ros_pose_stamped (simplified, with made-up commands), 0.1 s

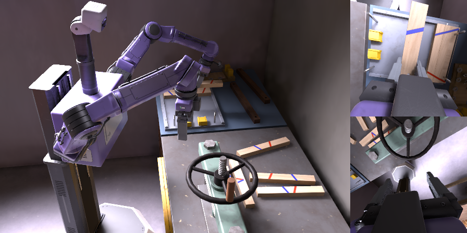R 470 -187 460, 0 0 -100, 0 -100 0, 94. L 373 603 173, -32 -11 -94, -31 95 -1, 37. Base. Camera 667 -1169 1197, -19 80 -57, 98 22 -1
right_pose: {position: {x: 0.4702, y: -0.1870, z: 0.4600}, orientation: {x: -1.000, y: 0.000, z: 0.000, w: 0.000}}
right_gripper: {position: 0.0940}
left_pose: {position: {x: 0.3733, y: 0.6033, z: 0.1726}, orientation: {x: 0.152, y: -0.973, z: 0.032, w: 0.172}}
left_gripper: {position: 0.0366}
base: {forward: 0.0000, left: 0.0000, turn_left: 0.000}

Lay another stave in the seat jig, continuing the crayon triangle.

right_pose: {position: {x: 0.4700, y: -0.1872, z: 0.4601}, orientation: {x: -1.000, y: 0.000, z: 0.000, w: 0.000}}
left_pose: {position: {x: 0.3285, y: 0.6517, z: 0.1460}, orientation: {x: 0.160, y: -0.972, z: 0.029, w: 0.170}}
left_gripper: {position: 0.0000}
